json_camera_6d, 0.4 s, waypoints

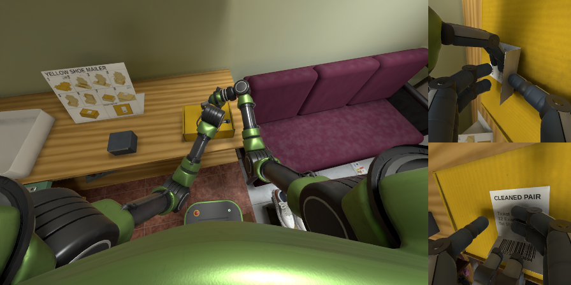R -36 -175 828, -47 37 80, 88 17 44, 29, tips 0 -23 145, 12 23 146, -12 22 146. L -16 -142 796, -7 -45 89, 6 89 46, 21, tips 0 20 146, 12 -18 147, -12 -18 146. Base. Camera 775, 0 -45 -89
{"right": {"position": [-0.036, -0.175, 0.828], "rotation": [-0.028, -0.915, 0.403, 0.880, 0.168, 0.443], "gripper": 0.029, "thumb": [0.000, -0.023, 0.145], "index": [0.012, 0.023, 0.146], "middle": [-0.012, 0.022, 0.146]}, "left": {"position": [-0.016, -0.142, 0.796], "rotation": [0.996, -0.086, 0.038, 0.059, 0.887, 0.457], "gripper": 0.021, "thumb": [0.000, 0.020, 0.146], "index": [0.012, -0.018, 0.147], "middle": [-0.012, -0.018, 0.146]}, "base": [0.000, 0.000, 0.000]}

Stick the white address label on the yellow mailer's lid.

{"right": {"position": [-0.035, -0.169, 0.832], "rotation": [-0.029, -0.910, 0.413, 0.880, 0.173, 0.443], "gripper": 0.038, "thumb": [0.000, -0.024, 0.145], "index": [0.012, 0.030, 0.148], "middle": [-0.012, 0.032, 0.149]}, "left": {"position": [-0.014, -0.134, 0.792], "rotation": [0.996, -0.086, 0.038, 0.059, 0.887, 0.457], "gripper": 0.021, "thumb": [0.000, 0.020, 0.145], "index": [0.012, -0.018, 0.147], "middle": [-0.012, -0.018, 0.146]}, "base": [0.000, 0.000, 0.000]}
